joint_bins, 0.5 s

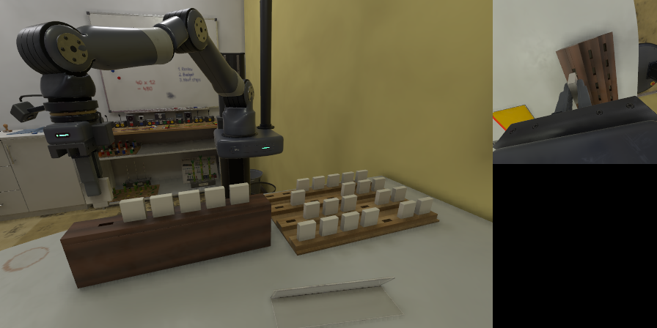R joints 33 67 32 0 81 -128, 605 -356 197, -1 0 -100, -100 -9 1, 12. Torso joints 534. Base. Camera 1018 -149 359, -93 17 -32, 19 98 -3

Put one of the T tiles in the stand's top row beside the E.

128 138 134 128 112 128 1 128 128 128 128
